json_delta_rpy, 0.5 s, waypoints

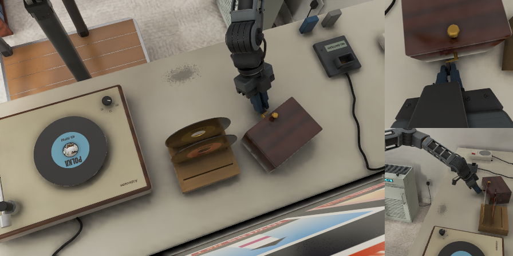R 578 -658 30, 19 -54 -82, -94 -33 0, 12. Camera 251 -905 855, 14 28 -95, 95 -32 4

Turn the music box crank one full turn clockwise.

{"arm": {"position": {"x": -7.0, "y": -1.9, "z": 39.7}, "rotation": {"roll": 0.0, "pitch": -0.1, "yaw": -0.1}, "grip": 0.11}}
